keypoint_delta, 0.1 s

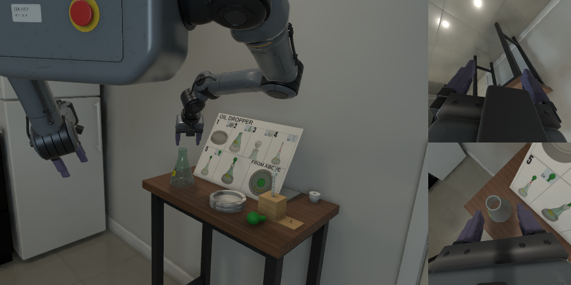R -88 295 1163, -11 81 58, 98 0 19, 66. L -496 394 1096, 32 93 17, 25 -25 93, 94. Base. Camera 1343, 1 25 97, 100 -5 0

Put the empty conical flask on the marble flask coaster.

R487499511497500497496501502 L500500500
